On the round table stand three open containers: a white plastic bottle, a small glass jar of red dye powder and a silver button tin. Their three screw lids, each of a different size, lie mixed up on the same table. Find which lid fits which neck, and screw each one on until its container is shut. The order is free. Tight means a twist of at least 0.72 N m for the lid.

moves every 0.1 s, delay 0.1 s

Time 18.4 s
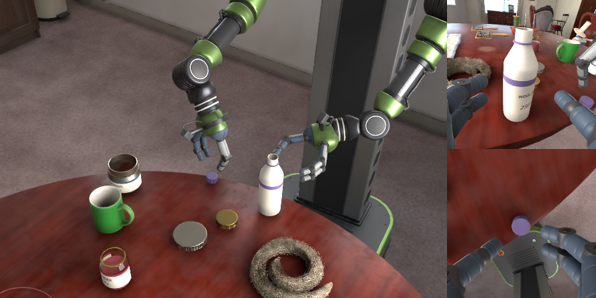C540 R492719502500600500434500575045t500468645i512530647m488530647e524630583 L540709488427521435434500575078t500548645i512453647m488453647e635630544

R500519500t500501500i500499500m500499500 L487504487
R499528499t500504499i500497499m500497499 L479506480
R499530499t500502500i500498500m500498500 L475507477t500496500i500504500m500504500
R499527499t500504500i500497500m500497500 L476507479t500495500
R500521501 L479506482t500495500i500505500m500505500
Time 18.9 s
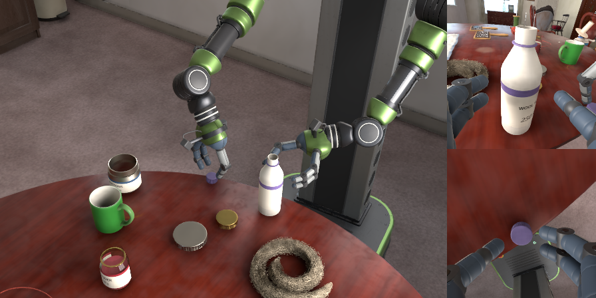C540 R492727502500600500434500575040t500471645i512528646m488528646e522630579 L534711482427521435434500575075t500546645i512454647m488454647e629631539

R501514501t500500501i500500501m500500501 L485504488t500495500i500505500m500505500
R501508502t500504500i500497500m500497500 L490502492t500491500i500508500m500508500
Rt500503500i500497500m500497500 Lt500488500i500512500m500512500
Rt500511500i500489500m500489500 Lt500488500i500512500m500512500
Rt500504499i500497499m500497499 Lt500497500i500503500m500503500
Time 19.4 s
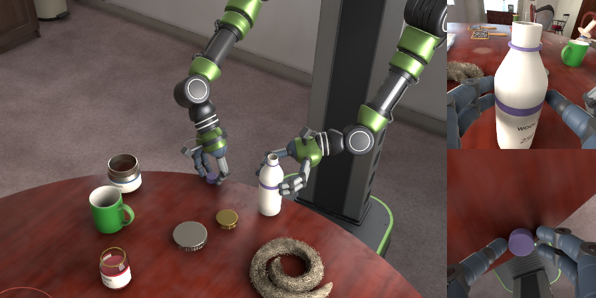C540 R492732502500600500434500575032t500475645i512525647m488525647e520629576 L528713477427521435434500575053t500535646i512465647m488465647e620631532

Rt500509497i500493498m500493498 Lt500498499i500501499m500501499
Rt500500499i500499500m500495500 Lt500493498i500505499m500505499
Rt500499501i500501501m500501501 Lt500488497i500509498m500509498
Rt500503500i500497500m500498500
Rt500510497i500493498m500495498 Lt500487498i500512498m500512498
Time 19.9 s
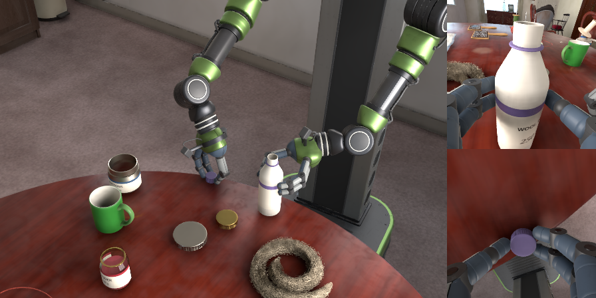C540 R492732502500600500434500575025t500479645i512522647m488520647e520629576 L528713477427521435434500575050t500532645i512466647m488466647e620631532

Rt500507497i500495498m500496498
Rt500506498i500495498m500495498
R501499500t500506498i500494498m500494498
R501496500t500507498i500493498m500493498 L501498500
R501492500t500508498 L501496500
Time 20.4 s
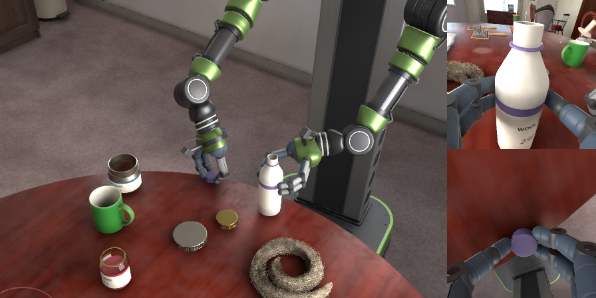C540 R492732502500600500434500575021t500481644i512521646m488520646e520629576 L528713477427521435434500575049t500532645i512466647m488466647e620631532

R502485499500499500500i500493498 L500493497
R504477497500497500500 L500489493
R509468491500490499500t500509497i500492498m500493498 L503487485
R515461483500483499500 L507487477
R523455472501473499500 L511492472
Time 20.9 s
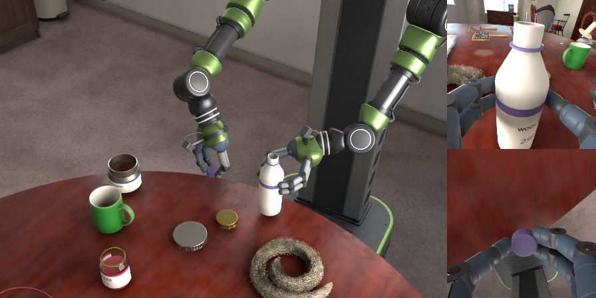C540 R493725501500600500430500571021t500482645i512520646m488520646e522629578 L528710475427521435434500575049t500532645i512466647m488466647e622631533

R530451463501465499500m500492498 L514499471
R536448458501459499500t500511496i500491497m500491497 L514505476
R540445456501456499500 L512509483
R543443457501454499500i500490497m500491497 L508509492
R544442459501454499500 L505507497
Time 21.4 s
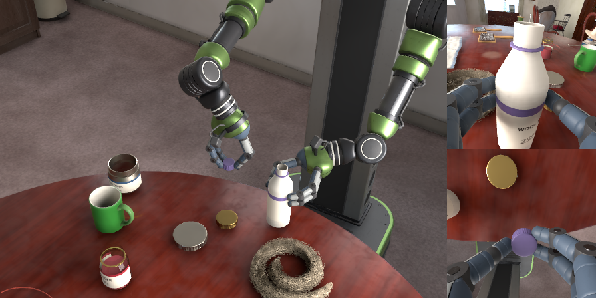C540 R505706486500600501405500531020t500482645i512520646m488519646e520628570 L533711465427521435434500575049t500532645i512466647m488466647e620631530

R547443461501454499500 L502505500
R548445463501456500500 L501503501
R548453466500458500500
R546462470499462500500
R539475477499469499500
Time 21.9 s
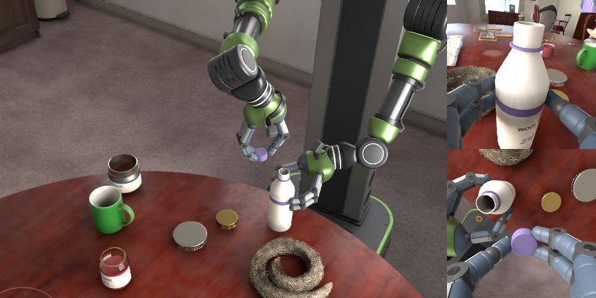C540 R523686471499600502404500473020t500482645i512520646m488519646e522621552 L534713465427521435434500575049t500532645i512466647m488466647e618630526

R530486483498476499500
R518496490499483499500
R509502496499489499500
R503503499
R501503501500496499500
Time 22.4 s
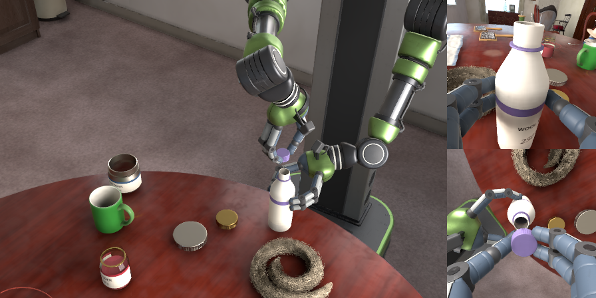C540 R532682465500600500415500447020t500482645i512520646m488519646e526616542 L534713465427521435434500575049t500532645i512466647m488466647e618630526

R500502501500498500500
hold
hold
hold
R502501500500496500500
R503504499500491500500
